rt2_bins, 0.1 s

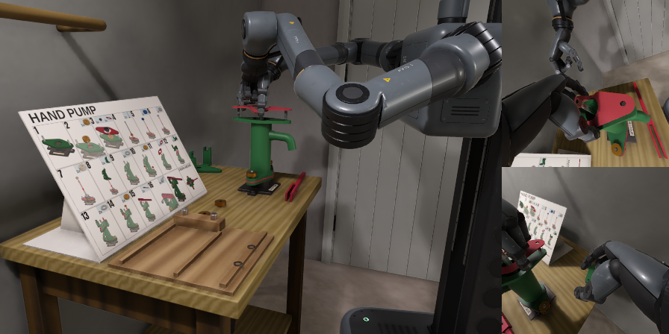R 550 -147 203, -7 49 -87, 99 13 0, 23, tips 16 19 124, 26 73 125, 6 44 75, -13 40 66. L 511 12 216, -1 1 -100, -24 97 1, 45, tips 17 -5 124, 27 -88 125, 6 -44 73, -13 -40 65. Base. Camera 396 1016 326, 13 -96 -26, -99 -14 1

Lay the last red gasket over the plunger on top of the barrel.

0 128 128 128 128 128 128 194 128 128 128 128 128 128 128 128 128 128 128 128 127 128 128 128 128 128 139 128 128 128 128 128 128 128 128 128 128 128 128 128 128 128
